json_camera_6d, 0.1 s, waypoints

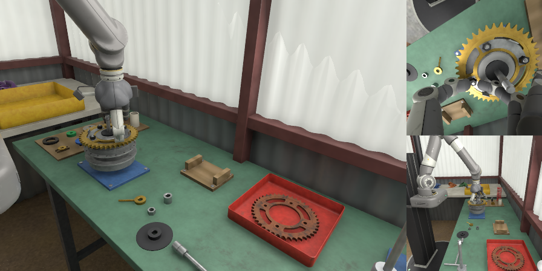R -255 2 803, -4 90 44, -33 -43 84, 13, tips 0 -19 158, 30 125 157, 0 17 160, -30 123 158. Base. Camera 1243, 5 -90 -44
{"arm": {"position": [-0.255, 0.002, 0.803], "rotation": [-0.943, 0.111, -0.315, -0.331, -0.427, 0.841], "gripper": 0.013, "thumb": [0.000, -0.019, 0.158], "index": [0.030, 0.125, 0.157], "middle": [0.000, 0.017, 0.160], "ring": [-0.030, 0.123, 0.158]}, "base": [0.000, 0.000, 0.000]}

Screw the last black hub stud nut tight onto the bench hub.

{"arm": {"position": [-0.254, 0.002, 0.803], "rotation": [-0.951, 0.100, -0.293, -0.307, -0.430, 0.849], "gripper": 0.003, "thumb": [0.000, -0.015, 0.158], "index": [0.030, 0.123, 0.158], "middle": [0.000, 0.012, 0.160], "ring": [-0.030, 0.124, 0.158]}, "base": [0.000, 0.000, 0.000]}
